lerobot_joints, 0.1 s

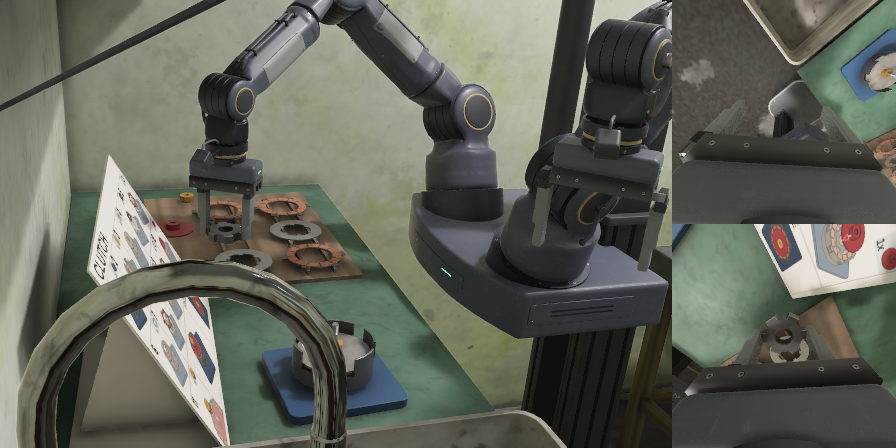R joints -12 51 11 79 -32 61 -24, 536 -57 130, 0 -1 -100, 88 -47 1, 61. L joints 9 -28 -24 119 -28 77 18, 178 421 280, 0 0 -100, 71 -70 0, 110. Torso joints 534. Base. Camera 708 1115 611, -28 -89 -37, -96 28 6
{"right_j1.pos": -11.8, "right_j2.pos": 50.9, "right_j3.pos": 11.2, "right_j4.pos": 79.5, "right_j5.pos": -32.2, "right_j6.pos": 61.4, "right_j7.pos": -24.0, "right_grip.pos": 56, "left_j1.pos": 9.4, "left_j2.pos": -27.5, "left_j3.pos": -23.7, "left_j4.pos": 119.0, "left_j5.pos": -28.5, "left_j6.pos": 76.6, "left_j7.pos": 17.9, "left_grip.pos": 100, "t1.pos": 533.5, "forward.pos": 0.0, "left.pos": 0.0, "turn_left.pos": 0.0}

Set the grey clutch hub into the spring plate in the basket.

{"right_j1.pos": -17.5, "right_j2.pos": 52.2, "right_j3.pos": 11.6, "right_j4.pos": 79.5, "right_j5.pos": -31.5, "right_j6.pos": 61.9, "right_j7.pos": -18.4, "right_grip.pos": 47, "left_j1.pos": 9.4, "left_j2.pos": -27.5, "left_j3.pos": -23.7, "left_j4.pos": 119.0, "left_j5.pos": -28.5, "left_j6.pos": 76.6, "left_j7.pos": 17.9, "left_grip.pos": 100, "t1.pos": 533.6, "forward.pos": 0.0, "left.pos": 0.0, "turn_left.pos": 0.0}
